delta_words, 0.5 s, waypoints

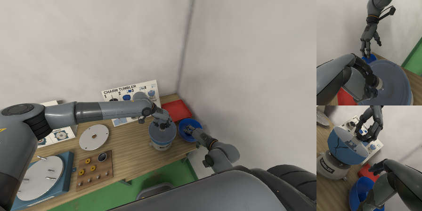R 207 616 279, -7 94 33, -50 -32 81, 96, tips 17 -13 122, 29 106 123, 6 107 125, -13 40 67. L 22 550 330, -1 100 0, -100 -1 -3, 38, tips 17 -20 123, 26 -74 125, 6 -74 124, -13 -40 67. Base. Head -14 49. Camera 770, 0 75 66, 100 0 0

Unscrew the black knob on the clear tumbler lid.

R right 0t500500500i500500500r500499500 L right 2 up 2 tipnear 1 cw 59 tipright 1 close 1t500500500i500501500m500501500r500500500 B500500500
